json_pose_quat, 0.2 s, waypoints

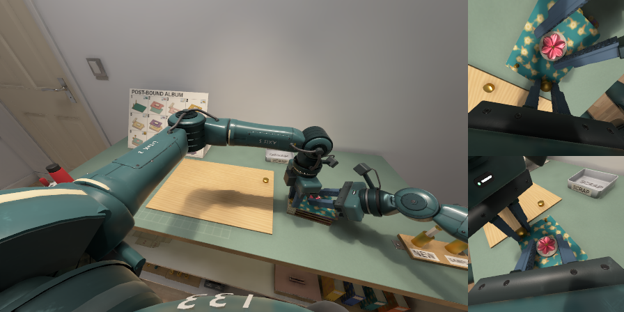R 514 -26 58, 20 80 -56, 97 -23 1, 40. L 473 31 54, 0 1 -100, -85 -53 0, 22. Base. Head 29 36. Camera 106 43 452, 71 39 -59, 49 -87 0
{"right": {"position": [0.514, -0.026, 0.058], "rotation": [0.285, -0.694, -0.549, -0.369], "gripper": 0.040}, "left": {"position": [0.473, 0.031, 0.054], "rotation": [0.003, -0.874, 0.486, 0.002], "gripper": 0.022}, "base": [0.000, 0.000, 0.000], "head": [0.507, 0.629]}

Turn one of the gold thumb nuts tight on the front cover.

{"right": {"rotation": [0.288, -0.693, -0.549, -0.368], "gripper": 0.030}, "left": {"rotation": [-0.003, -0.733, 0.680, 0.002], "gripper": 0.017}}
